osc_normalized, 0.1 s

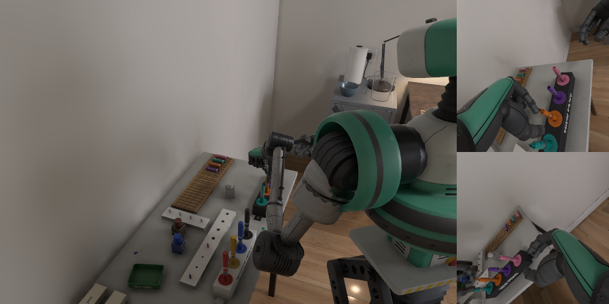R 584 25 104, -45 84 -30, 86 32 -40, 27, tips 15 26 124, 24 68 125, 6 67 125, -10 40 66, -22 39 60. L 469 216 123, 5 0 -100, -99 -12 -5, 19, tips 12 -8 124, 20 -39 112, 6 -44 74, -10 -40 66, -22 -40 59. Base. Camera -469 573 840, 82 -20 -54, -24 -97 0

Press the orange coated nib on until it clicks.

[0.000, 0.000, 0.000, 0.000, 0.000, 0.000, 0.44, 0.000, 0.000, 0.000, 0.000, 0.000, 0.000, 0.000, 0.000, 0.000, 0.000, 0.000, 0.000, 0.000, 0.000, 0.000, 0.000, 0.000, 0.000, 0.000, 0.000, 0.000, 0.62, 0.000, 0.000, 0.000, 0.000, 0.007, -0.004, 0.000, 0.000, 0.000, 0.000, 0.000, 0.000, 0.000, 0.000, 0.000, 0.000, 0.000, 0.000]
